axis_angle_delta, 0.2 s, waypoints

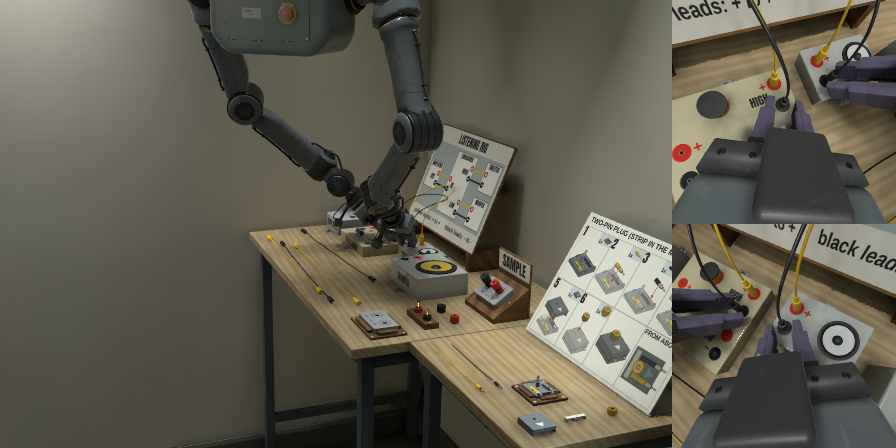R 320 -200 879, 72 -5 -69, -8 -100 -1, 26. L 377 -124 874, 19 -69 -70, -96 -27 1, 26. Base. Camera -1812 -1038 1580, 86 43 -27, 45 -89 0

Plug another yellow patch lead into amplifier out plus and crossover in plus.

right position: -1.6 0.1 1.2
left position: -0.4 1.5 1.2
base: 0.0 0.0 0.0
